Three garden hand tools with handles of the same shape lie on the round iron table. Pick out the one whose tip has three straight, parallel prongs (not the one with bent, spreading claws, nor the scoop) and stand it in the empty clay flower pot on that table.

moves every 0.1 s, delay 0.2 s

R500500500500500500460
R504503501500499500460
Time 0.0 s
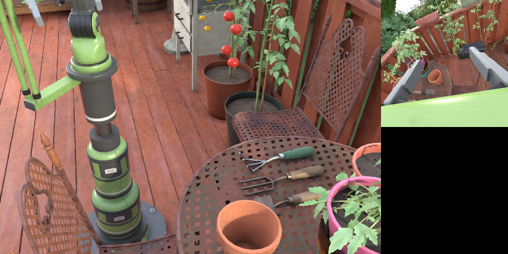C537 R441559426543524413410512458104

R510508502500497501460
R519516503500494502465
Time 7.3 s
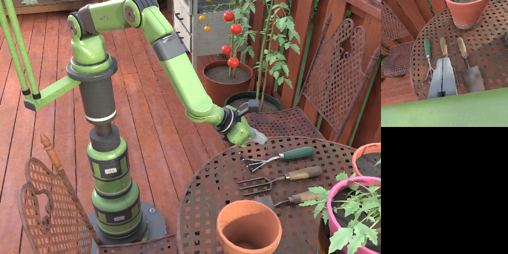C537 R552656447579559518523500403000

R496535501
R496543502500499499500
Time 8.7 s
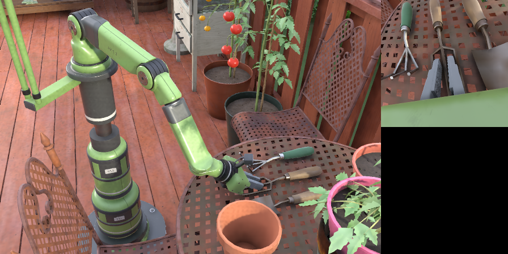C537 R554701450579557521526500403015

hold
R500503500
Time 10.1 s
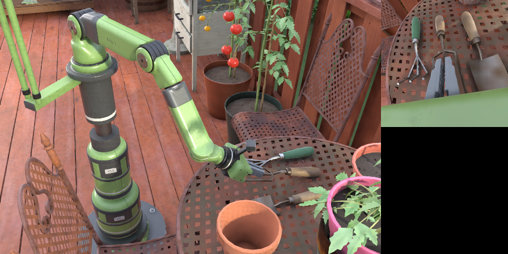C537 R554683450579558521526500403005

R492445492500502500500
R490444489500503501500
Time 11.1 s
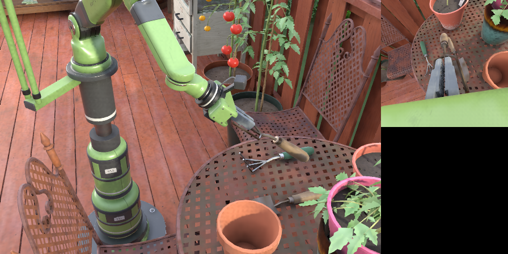C537 R536632433575566505505501400005

R461484460500510505500
R460488459499510504500
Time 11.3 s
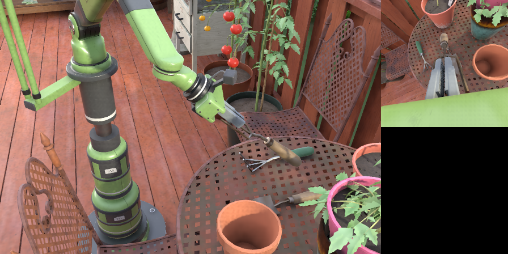C537 R528627425572569500498502400005

R459493459499509503500
R460497459500508503500
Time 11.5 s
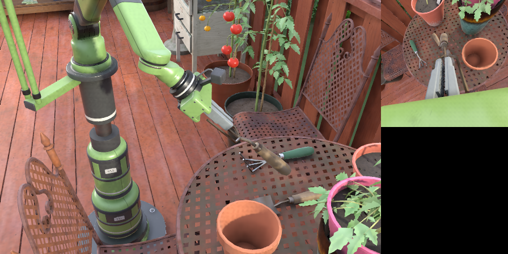C537 R517623415568573493489501401005

R464502463500506502500
R470503468499504501500
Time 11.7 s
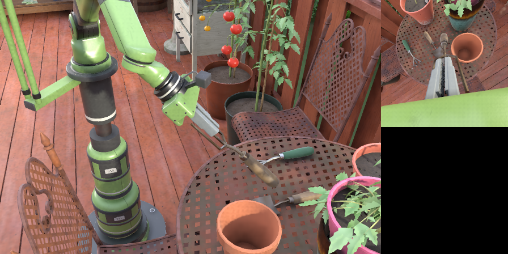C537 R508623406566574489483501401005

R477504476
R485503484500501500500
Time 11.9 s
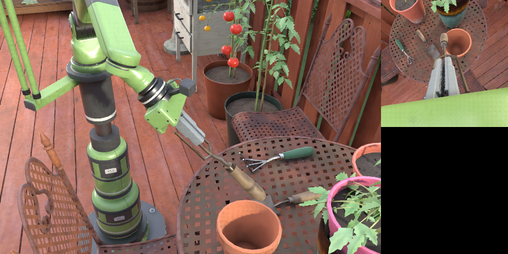C537 R502623399565575487480500402005

R493502492
hold
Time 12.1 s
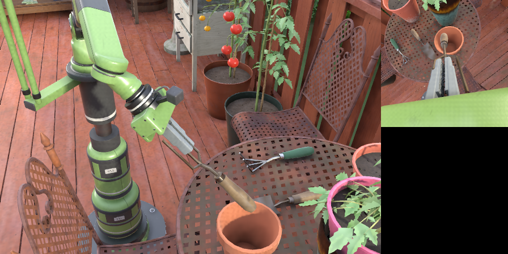C537 R499624396564575487480500402005

R500500500
hold
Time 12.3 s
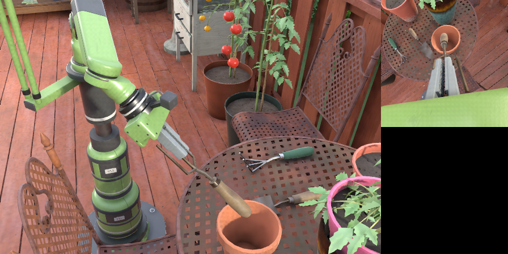C537 R498625395564576486479500402005

R501501500
R505508499500500500500
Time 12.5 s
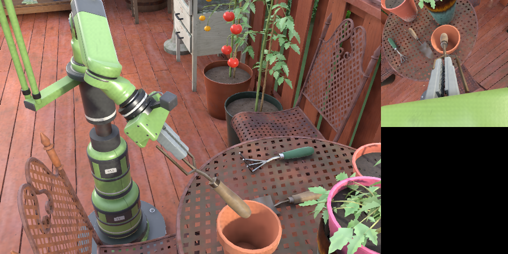C537 R498625395564576486479500402005

R510519498500500502500
R518529496501500506500
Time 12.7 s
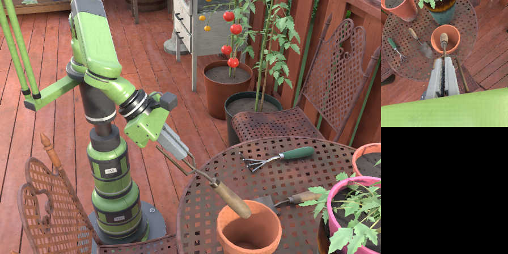C537 R499627395564576487479500402005

R525535495502499510500
R527541494502499512500
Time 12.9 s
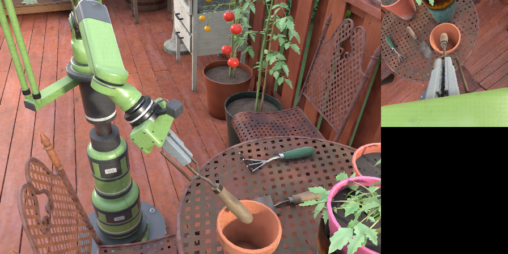C537 R502632394561579487479500402005

R524543494502499511500
R517541496501500506500
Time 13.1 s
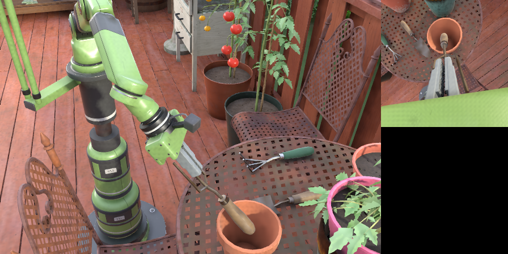C537 R507640393553584489480500402005

R509534498500500502500
R503524498
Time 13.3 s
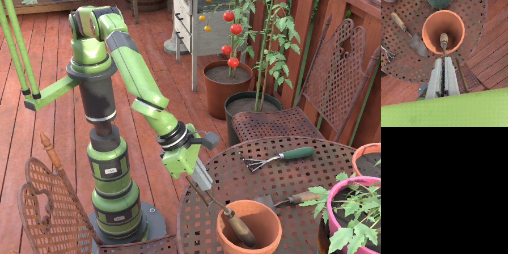C537 R511650392547588490481500402005

R502516499
R501507499
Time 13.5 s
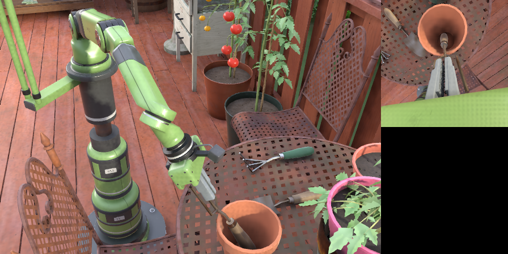C537 R512656392547588490481500402005

hold
hold
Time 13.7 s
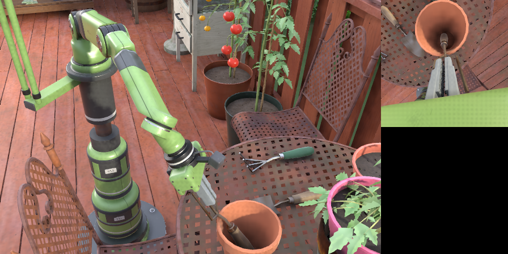C537 R512658392547588490481499402005

R500500500
hold
R500500500500500500510
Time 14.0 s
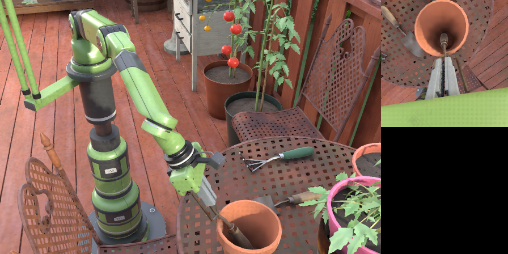C537 R512658392547588490481499402005

R500500500500500500509
hold
R500500500
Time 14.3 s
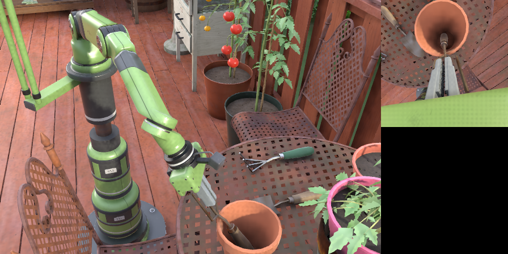C537 R512658392547588490481499402006

R499498500
R497488501
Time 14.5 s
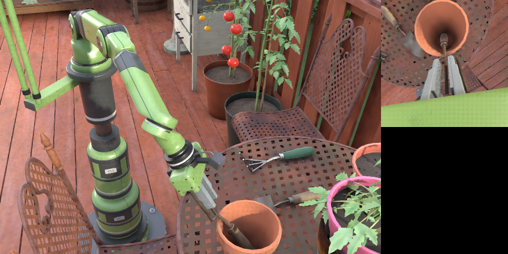C537 R512658392547588490481499402015

R494476501
R492464501
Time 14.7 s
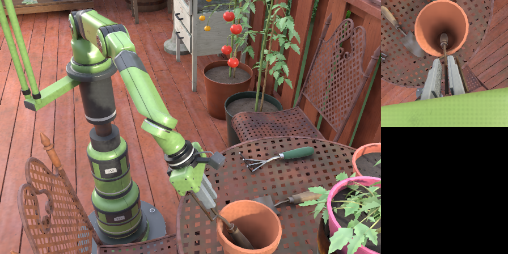C537 R512656392547588490481499402015

R490458502500500500540
R489455503500500500540
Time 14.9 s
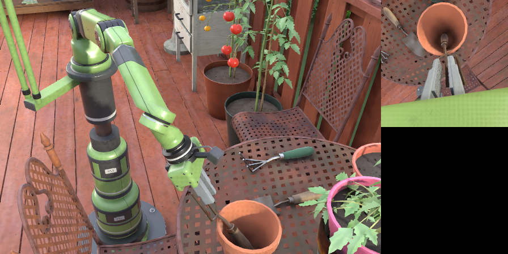C537 R510649392547588490481499402015

R489455503500500500540
R491461502501500500540
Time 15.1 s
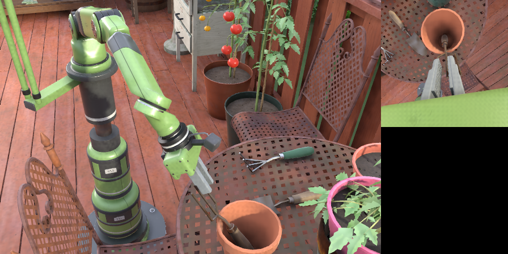C537 R508639393547587490481499402024

R494470502501500500540
R496483501500500500540
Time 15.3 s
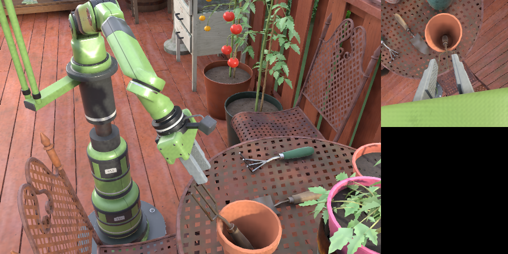C537 R506632393547587490480499402045

R499494500500500500538
hold
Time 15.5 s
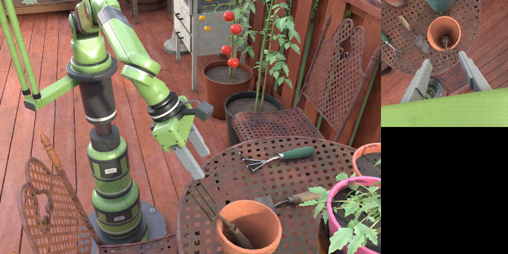C537 R505626393548587490480500402081

hold
R500500500
